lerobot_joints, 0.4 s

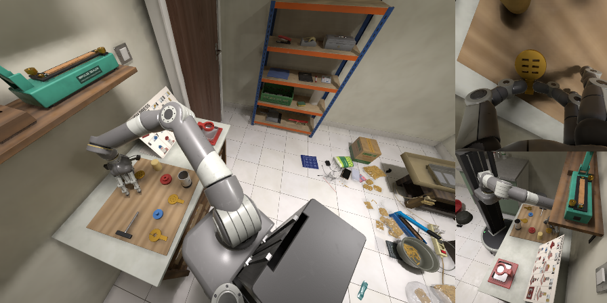R joints 17 70 59 80 -84 77 -127, 682 193 845, 1 0 -100, -92 40 0, 9, tips 0 -20 160, 30 101 174, 0 13 161, -30 96 175. Torso joints 764. Base. Camera -6 104 1626, 44 -43 -79, -71 -71 0
{"j1.pos": 16.5, "j2.pos": 69.5, "j3.pos": 59.2, "j4.pos": 79.7, "j5.pos": -83.8, "j6.pos": 77.2, "j7.pos": -126.6, "grip.pos": 6, "thumb_x.pos": 0.0, "thumb_y.pos": -19.6, "thumb_z.pos": 159.6, "index_x.pos": 30.3, "index_y.pos": 101.2, "index_z.pos": 173.6, "middle_x.pos": 0.0, "middle_y.pos": 13.1, "middle_z.pos": 160.9, "ring_x.pos": -30.3, "ring_y.pos": 95.7, "ring_z.pos": 175.5, "t1.pos": 764.0, "forward.pos": 0.0, "left.pos": 0.0, "turn_left.pos": 0.0}

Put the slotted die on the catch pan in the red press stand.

{"j1.pos": 16.6, "j2.pos": 69.0, "j3.pos": 59.3, "j4.pos": 79.8, "j5.pos": -83.5, "j6.pos": 77.7, "j7.pos": -126.9, "grip.pos": 0, "thumb_x.pos": 0.0, "thumb_y.pos": 0.5, "thumb_z.pos": 145.8, "index_x.pos": 30.3, "index_y.pos": 95.9, "index_z.pos": 176.1, "middle_x.pos": 0.0, "middle_y.pos": -16.6, "middle_z.pos": 139.7, "ring_x.pos": -30.3, "ring_y.pos": 95.5, "ring_z.pos": 175.4, "t1.pos": 764.1, "forward.pos": 0.1, "left.pos": 0.0, "turn_left.pos": 0.0}
